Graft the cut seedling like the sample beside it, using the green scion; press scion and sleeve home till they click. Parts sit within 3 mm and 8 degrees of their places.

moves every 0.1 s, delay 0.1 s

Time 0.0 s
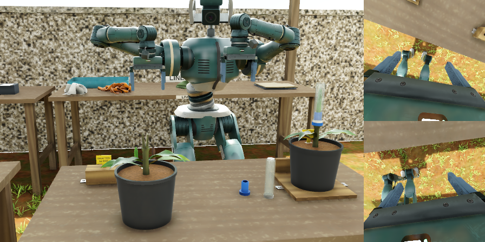C514 R465557608500600499403500477110e410505660 L553546595500600500403500476110e612507639

hold
R500497500 L500497500
R500491500e500491500 L500491500e500491500
R500485500e500484500 L500484500e500484500
R500484500e500482500 L500484500e501482500
R500490500e500489500 L500490500e501489500
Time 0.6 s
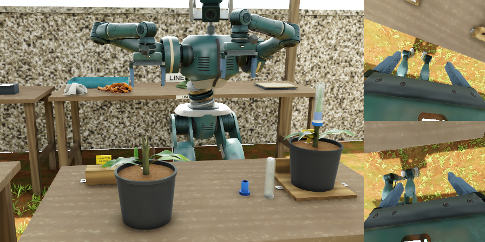C514 R465552608500600499403500477110e410501660 L553541595500600500403500476110e612503639

hold
L500500500
hold
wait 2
B501498499
B503495497
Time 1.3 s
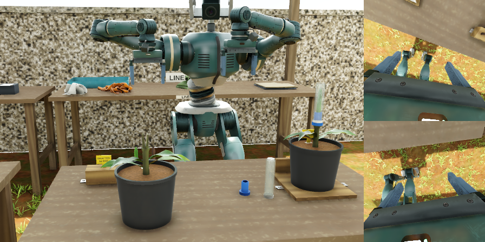C514 R465550608500600499403500477110e410498660 L553540595500600500403500476110e612500639

B505491495
B507488492
B509484490
B511481488
B512477487
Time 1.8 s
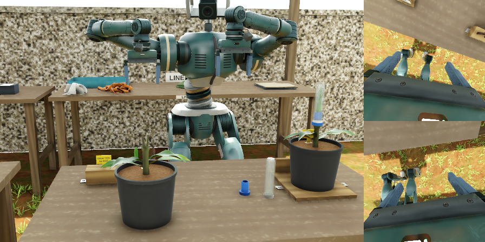C514 R459550606500600499402500479110e405498659 L546539591500600500402500478110e606500634

B514475485
B515472483
B517469481
B518467480
B519465479
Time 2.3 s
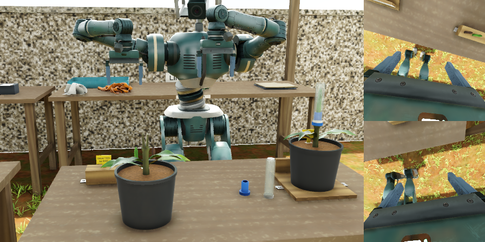C514 R441550600500600499401500485110e391498656 L528539580500600500401500484110e590500619

B520463478
B521461477
B521461476
B522460475
B522460475
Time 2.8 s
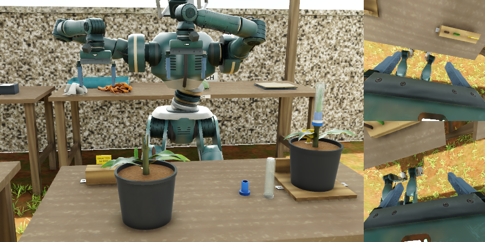C514 R416550593500600499400500493110e370498653 L500540566500600500400500492110e565500600

B522459476
B522459476
B522460476
B521461476
B520462477
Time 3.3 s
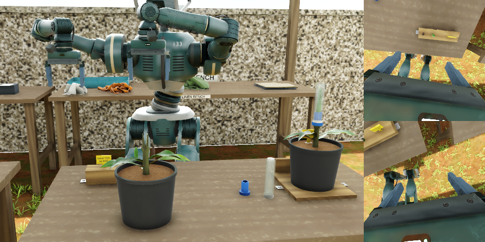C514 R387550588500600499400500502110e347498652 L469539553500600500400500501110e537500581

B519464478
B518466479
B517468481
B516471482
B515473484
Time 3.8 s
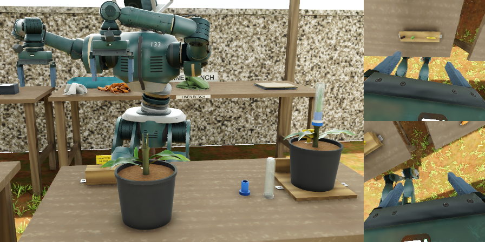C514 R362550586500600499400500510110e327498653 L441540545500600500400500509110e510500568

B514476485
B512479487
B510482489
B508486492
B506490494
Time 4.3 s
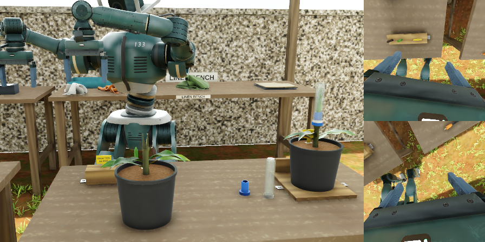C514 R345550586500600499401500515110e314498655 L422540540500600500401500514110e493500560

B504493496
hold
hold
hold
hold
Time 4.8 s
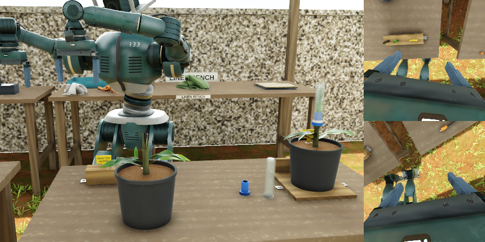C514 R341550586500600499401500516110e310498655 L417540540500600500401500515110e488500558

hold
L504506500499495500460
L508512501498489500460
L511516501497484500460
L512518501497482500460
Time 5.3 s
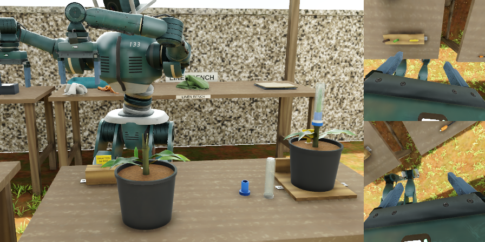C514 R341550586500600499401500516110e310498655 L419542540500600499400500508098e490501557

L513519501497481500460
L514519501496481500460
L514519501496481499460
L514519501497481499500
L514519501497481499500
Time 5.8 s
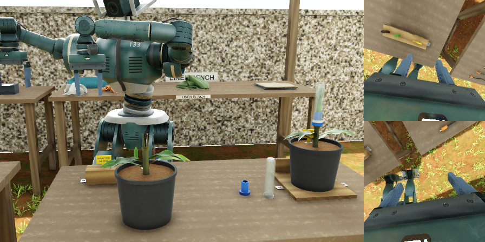C514 R341550586500600499401500516110e310498655 L425552540502600492403500474053e498503556

L514519501497481499500
L514519501497481498500
L514518501497481498500
L514519502497481498500
L515519502497481498500
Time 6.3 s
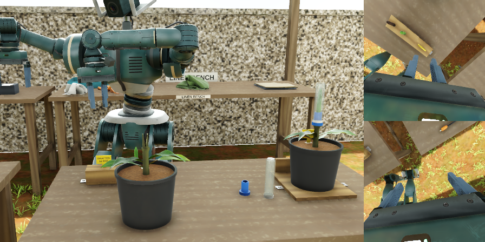C514 R341550586500600499401500516110e310498655 L433562541508599488418500442031e503506556

L515519502498482497500
L514518502498482497500
L514519502498481497500e504502500
L515519502498481497500
L515518502498481497500
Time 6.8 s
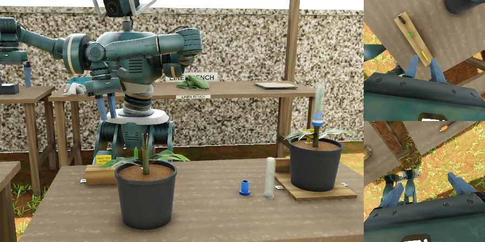C514 R341550586500600499401500516110e310498655 L440572542517598488443500418031e505509556

L514518503498481497500
L514518503499481497500
L514519503499481497500
L515519503499481496500
L514519503499482496500
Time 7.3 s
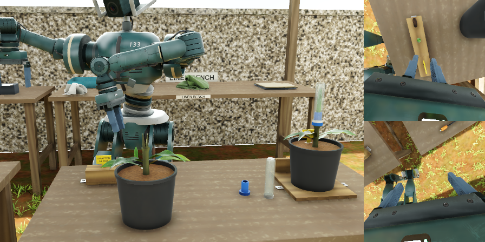C514 R341550586500600499401500516110e310498655 L448582543526596493474500403031e507512555

L514519503500482496500
L514518503500482497500
L512515503500484497500
L509512502500488498500
L504506501500493499500
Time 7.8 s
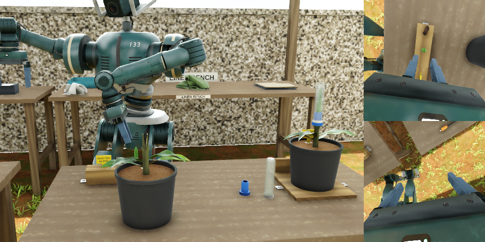C514 R341550586500600499401500516110e310498655 L455591545533594502506500400031e508518555

hold
L500500500
hold
L501502500
L504510501
L508519502
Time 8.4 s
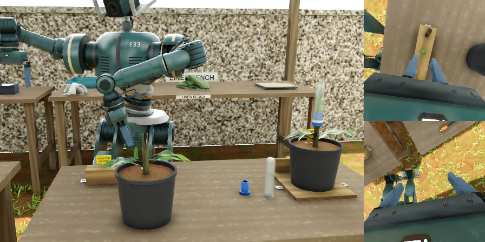C514 R341550586500600499401500516110e310498655 L456593545534594504513500401031e509519555

L511526502
L512528502
L510524501
L507517501
L503509500
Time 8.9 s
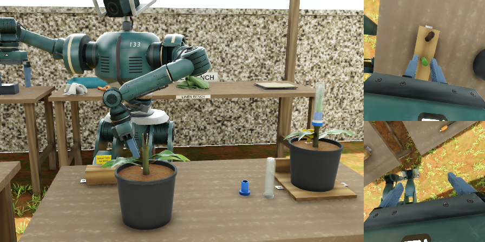C514 R341550586500600499401500516110e310498655 L462605546534594505513500401031e511525555

hold
hold
hold
L500499500500501500477
hold
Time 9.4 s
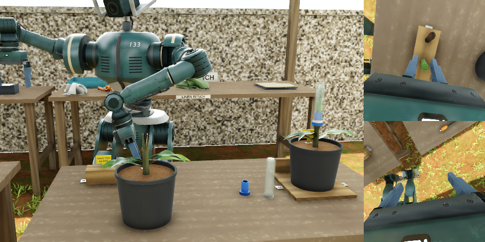C514 R341550586500600499401500516110e310498655 L462607546534594504513500401030e512526555

L500500500
hold
hold
hold
L500494500
L500484500
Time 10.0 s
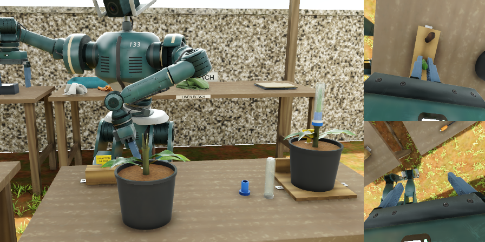C514 R341550586500600499401500516110e310498655 L462607546534594504512500401012e512526555

L500471499
L500461498e505475502
L501456493500505499500e506473503
L503457485500511499500e506475504
L505464478500516500500
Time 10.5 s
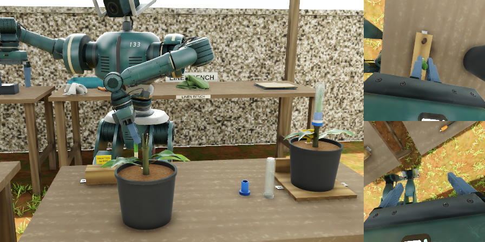C514 R341550586500600499401500516110e310498655 L463589544534594502507500400012e514517556

L506472474500518500500
L506478473500519499500
L506481473500520500500
L506481473500520500500
L506482473500520500500
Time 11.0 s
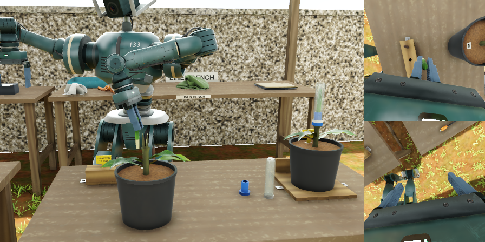C514 R341550586500600499401500516110e310499655 L466576530533594491473500404012e517509558

L505482472500520500500
L505482473500520500500
L505481473499520500500
L506481474499520500500
L505482473500520500500
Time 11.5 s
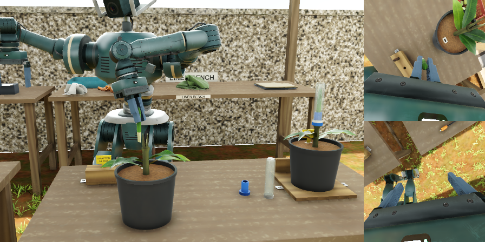C514 R341550586500600499401500516110e310499655 L469566516527594480441500420012e521506560

L505481473500520500500
L505481473500520499500
L505481473500520500500
L505482474500519500500
L505482474500520500500
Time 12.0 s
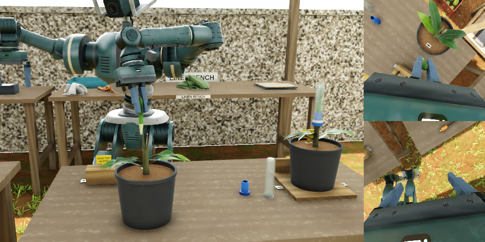C514 R341550586500600499401500516110e310499655 L471556502518594472416500446012e522504561

L504481474500520500500
L504482474500520500500
L504483477499518499500
L504486481499515499500
L502490487500510500500
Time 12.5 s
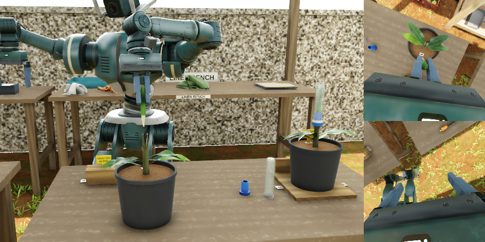C514 R341550586500600499401500516110e310499655 L474547489508594467403500478012e522503561

L501496494500505500500
hold
hold
L502501491500499500500
L503502480
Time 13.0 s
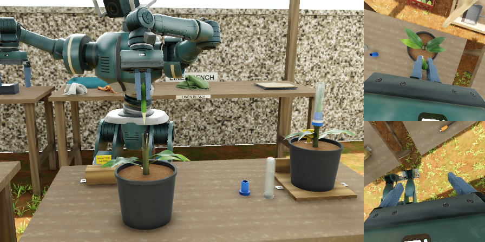C514 R341550586500600499401500516110e310499655 L474545486506594466401500484012e521503561

L503506475
L503510478
L503514486
L502517495
L500519499
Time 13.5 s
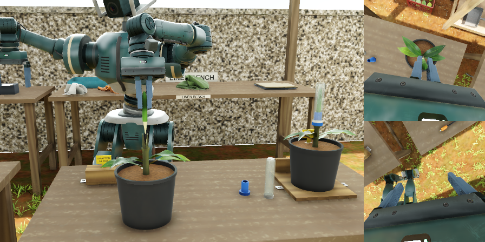C514 R341550586500600499401500516110e310499655 L476550476506594467401500484012e513506558

L500520500
L500519500
L500516501
L500514501
L500519501501500500504
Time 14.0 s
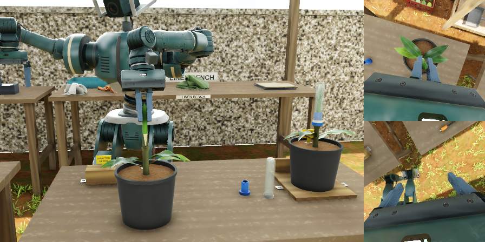C514 R341550586500600499401500516110e310499655 L476557476506594465401500484012e515510557

hold
L501517500
hold
L500512500502500500500
hold
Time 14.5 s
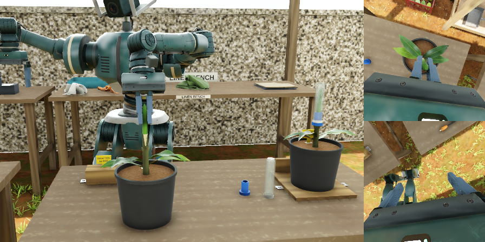C514 R341550586500600499401500516110e310499655 L476559476505593465401500484012e516511557

hold
L500508500
L500503500
L500500500
L500497501
L500496501
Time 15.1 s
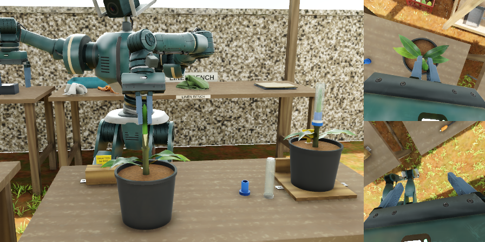C514 R341550586500600499401500516110e310499655 L476559476505594466401500483012e515511557

hold
hold
L500496501500500500530
hold
hold
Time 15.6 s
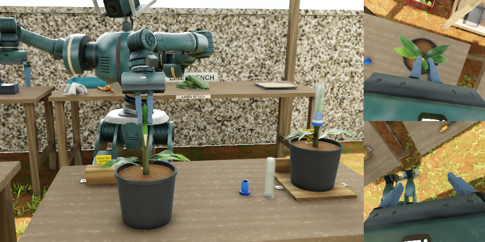C514 R341550586500600499401500516110e310499655 L476558476505594466401499483019e515511557

hold
hold
L500501500
L500499501
L499493507e504491502
L499486515500499500500
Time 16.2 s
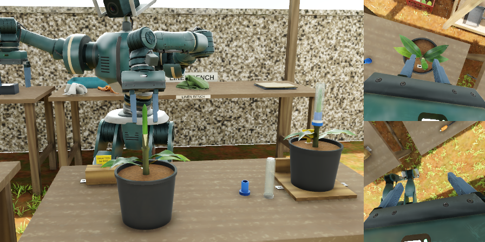C514 R341550586500600499401500516110e310499655 L476558477505594466401500484042e515510557

L504484525499498500500
L511490531498497500500
L524507528497495499500
L534524523496493499500
L538534520495492499500
